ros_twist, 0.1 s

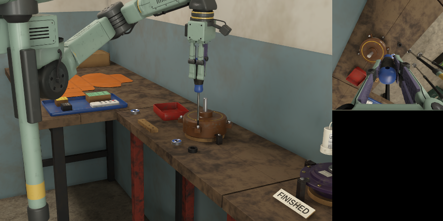R 588 -261 1024, 0 3 -100, -97 -25 -1, 31. Base. Camera -400 -1068 1282, 69 66 -28, 69 -72 0

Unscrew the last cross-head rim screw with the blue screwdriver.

twist: {linear: {x: -0.001, y: -0.004, z: -0.004}, angular: {x: 0.00, y: -0.01, z: -2.16}}
gripper: {position: 0.022}
cmd_vel: {linear: {x: 0.000, y: 0.000}, angular: {z: 0.00}}
